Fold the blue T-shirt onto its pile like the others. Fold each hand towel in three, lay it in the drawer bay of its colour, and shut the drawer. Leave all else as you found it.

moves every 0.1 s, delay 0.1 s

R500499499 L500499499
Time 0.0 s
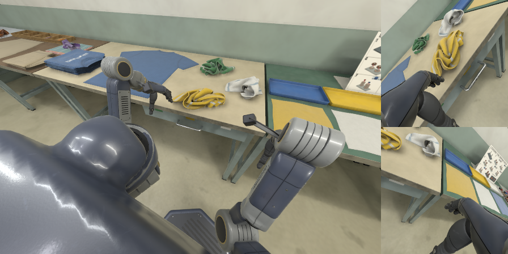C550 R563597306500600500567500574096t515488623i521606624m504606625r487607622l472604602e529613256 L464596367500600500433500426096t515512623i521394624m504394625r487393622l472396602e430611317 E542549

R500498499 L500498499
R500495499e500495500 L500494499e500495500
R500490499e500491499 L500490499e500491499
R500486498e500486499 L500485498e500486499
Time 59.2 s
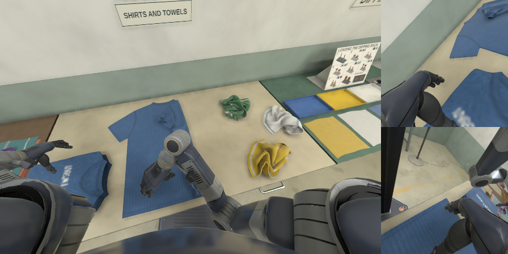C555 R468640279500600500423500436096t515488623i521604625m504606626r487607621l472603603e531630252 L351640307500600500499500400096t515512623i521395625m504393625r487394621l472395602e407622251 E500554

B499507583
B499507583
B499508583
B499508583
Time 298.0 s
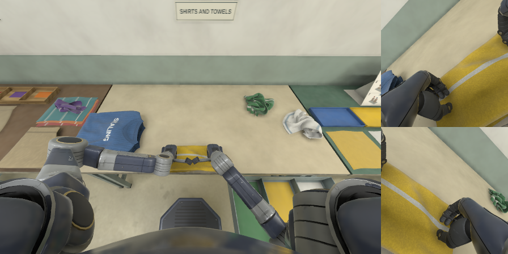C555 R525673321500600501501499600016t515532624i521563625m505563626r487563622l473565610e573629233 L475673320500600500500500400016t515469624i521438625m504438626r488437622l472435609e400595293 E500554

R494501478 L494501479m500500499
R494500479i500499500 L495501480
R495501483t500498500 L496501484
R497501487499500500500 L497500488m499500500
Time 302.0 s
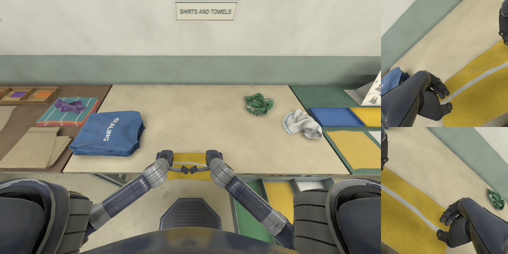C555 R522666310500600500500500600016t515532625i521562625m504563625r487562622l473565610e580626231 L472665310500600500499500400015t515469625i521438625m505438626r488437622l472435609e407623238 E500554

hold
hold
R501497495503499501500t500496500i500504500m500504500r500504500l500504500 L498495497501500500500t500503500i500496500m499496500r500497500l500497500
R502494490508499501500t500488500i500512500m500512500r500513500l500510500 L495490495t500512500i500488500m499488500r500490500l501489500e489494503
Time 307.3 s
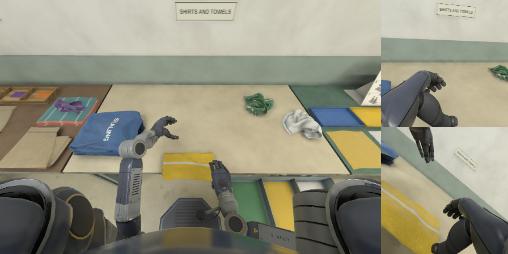C555 R524656294495587550492450586073t515503625i521591626m504591625r487591621l473590609e603608226 L479628341567568530524518405072t515497625i521409625m504409625r487409621l473409609e450632231 E500554

L475497513506477468500e505493477
L478500506507480473500e501492476
L502499496511489484500e495492477
L529497487513498496500
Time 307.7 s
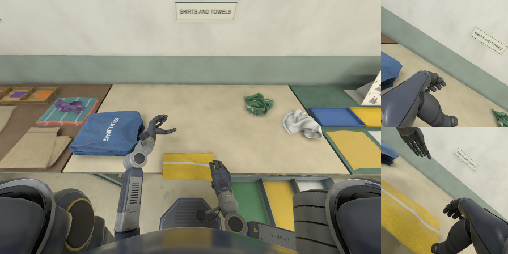C555 R524656294495587549492450586073t515503625i521591626m504591625r487591621l473590609e603608226 L471626347576532557557509419073t515497625i521409625m504409625r487409621l473409609e452629221 E500554

L540499479513501504500
L538501473510501507500
L531502470508501509500e476491483
L524502469506501510500e472491487
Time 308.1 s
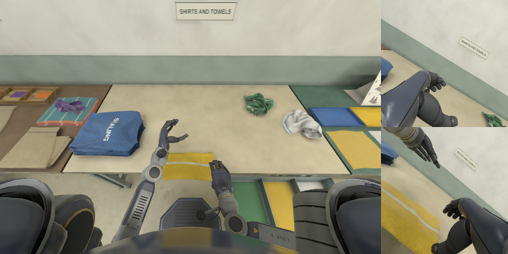C555 R524656294495587550492450586073t515503625i521591626m504591625r487591621l473590609e603608226 L487626337575526561556526421073t515497625i521409625m504409625r487409621l473409609e445626212 E500554

L518505468504501510500e469491490
L513507468503500511500e469491492
L509509469502499512500e469490495
L505512470501499513500e468490499
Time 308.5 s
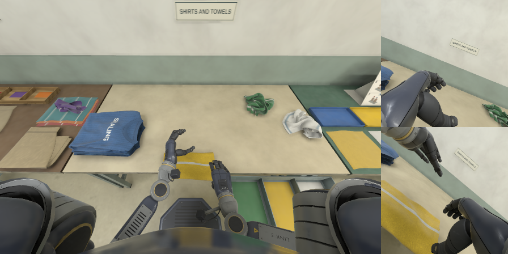C555 R524656294495587550492450586073t515503625i521591626m504591625r487591621l473590609e603608226 L495629323570535563550540423073t515497625i521409625m504409625r487409621l473409609e432621206 E500554

L501513470500500513500e468490501
L496514471499500514500e469490503
L493515473498499515500e470490506
L491516475498499516500e471490509
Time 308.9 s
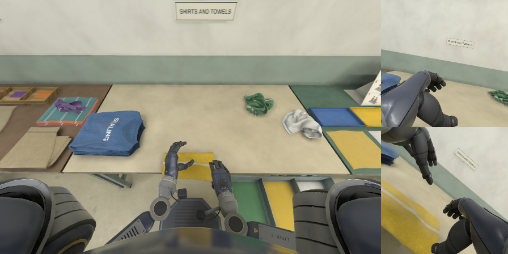C555 R524656294495587550492450586073t515503625i521591626m504591625r487591621l473590609e603608226 L494636310560549563541549423073t515497625i521409625m504409625r487409621l473409609e418616206 E500554

L488515476498500516500e473490511
L486515478498500516500e474490512
L485514479498500516500e476491513
L484513481498501516500e478491514
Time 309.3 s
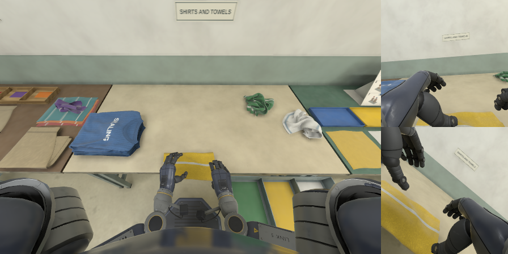C555 R524656294495587550492450586073t515503625i521591626m504591625r487591621l473590609e603608226 L488643300545564562528555422073t515497625i521409625m504409625r487409621l473409609e405612211 E500554

L483512483498501516500e480491514
L482511485498500515500e482492515
L483509487498501514500e484493515
L484508489499501514500e486493515
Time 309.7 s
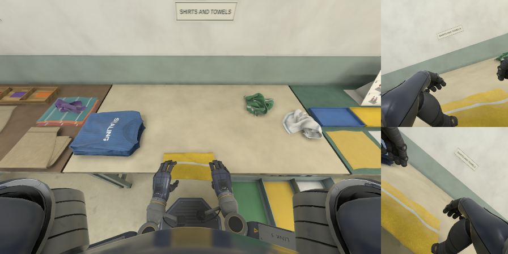C555 R524656294495587550492450586073t515503625i521591626m504591625r487591621l473590609e603608226 L480649292529575559514558420073t515497625i521409625m504409625r487409621l473409609e396608218 E500554

L484507491499501513500e488494514
L485506491499501512500e489494513
L486504493499501510500e491495512
L488503494499501509500e492495511
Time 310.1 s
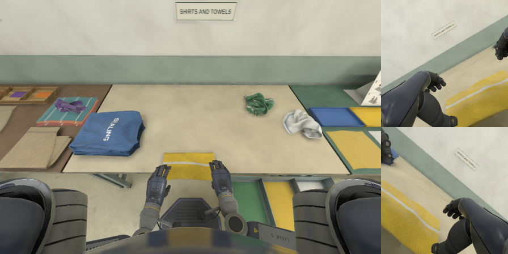C555 R524656294495587550492450586073t515503625i521591626m504591625r487591621l473590609e603608226 L472652288516580558501558419073t515497625i521409625m504409625r487409621l473409609e390605224 E500554

L490503496500500508500e494496509
L492502497500500506500e496497507
L493502497500501505500e496498506
L495501498500501504500e497499504
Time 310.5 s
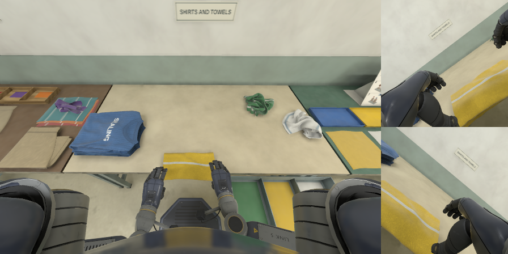C555 R524656294495587550492450586073t515503625i521591626m504591625r487591621l473590609e603608226 L467653287507582557494558419073t515497625i521409625m504409625r487409621l473409609e387603228 E500554

L497500499500500502500e499499502
hold
hold
hold
R501503496504500500500 L501503497503500500500
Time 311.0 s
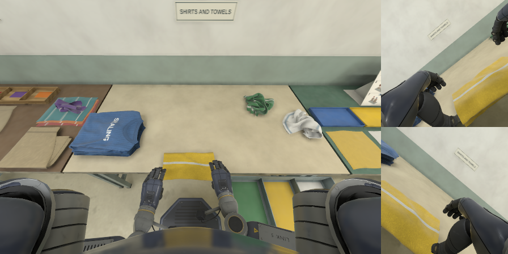C555 R524656294495587550492450586073t515503625i521591626m504591625r487591621l473590609e603608226 L466654286505582557492558419073t515497625i521409625m504409625r487409621l473409609e386603229 E500554

R501506491508500501500 L502507495506500500500
R500510486512501501500 L503512493510500499500
R499512482515501501500 L503515492513500498500
R499513481517500501500 L503516491514500498500
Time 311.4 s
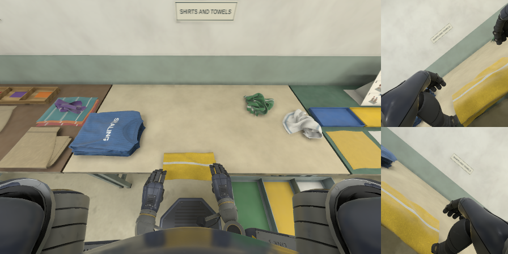C555 R524658291495581559493441580073t515503625i521591626m504591625r487591621l473590609e602609227 L467656285506576565492565424073t515497625i521409625m504409625r487409621l473409609e389606229 E500554

R500514481517500501500 L503515491514500499500e517519504
R499514481516500502500 L503515492514500499500e519519505
R498514482516500502500 L504515493513500499500e520518502
R499512486513500501500 L503513494510500499500e518515501
